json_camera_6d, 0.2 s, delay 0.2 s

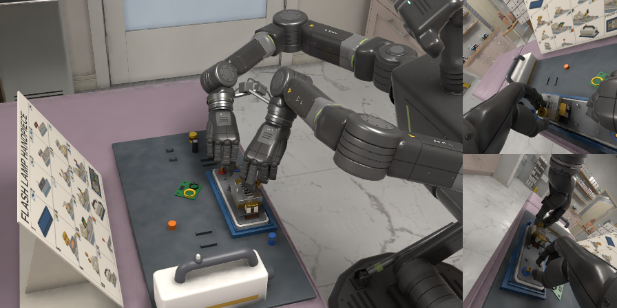R -5 35 1453, -1 93 36, 12 36 -92, 3, tips 15 34 124, 16 60 125, 7 43 74, -10 40 66, -21 39 59. L 55 60 1343, -3 80 60, 51 -50 70, 25, tips 16 -27 125, 24 -67 125, 6 -66 125, -10 -40 66, -21 -39 60. Camera 950, 3 -80 -60
{"right": {"position": [-0.005, 0.035, 1.453], "rotation": [0.992, -0.035, 0.117, 0.122, 0.360, -0.925], "gripper": 0.003, "thumb": [0.015, 0.034, 0.124], "index": [0.016, 0.060, 0.125], "middle": [0.007, 0.043, 0.074], "ring": [-0.010, 0.040, 0.066], "little": [-0.021, 0.039, 0.059]}, "left": {"position": [0.055, 0.060, 1.343], "rotation": [-0.859, -0.327, 0.393, 0.510, -0.500, 0.699], "gripper": 0.025, "thumb": [0.016, -0.027, 0.125], "index": [0.024, -0.067, 0.125], "middle": [0.006, -0.066, 0.125], "ring": [-0.010, -0.040, 0.066], "little": [-0.021, -0.039, 0.060]}}

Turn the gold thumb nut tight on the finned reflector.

{"right": {"position": [-0.004, 0.043, 1.460], "rotation": [0.992, -0.041, 0.116, 0.123, 0.362, -0.924], "gripper": 0.020, "thumb": [0.014, 0.018, 0.127], "index": [0.016, 0.060, 0.125], "middle": [0.007, 0.043, 0.074], "ring": [-0.010, 0.041, 0.065], "little": [-0.021, 0.039, 0.060]}, "left": {"position": [0.054, 0.061, 1.343], "rotation": [-0.575, -0.501, 0.647, 0.818, -0.321, 0.478], "gripper": 0.012, "thumb": [0.015, -0.036, 0.125], "index": [0.024, -0.059, 0.125], "middle": [0.006, -0.064, 0.125], "ring": [-0.010, -0.040, 0.066], "little": [-0.021, -0.039, 0.060]}}
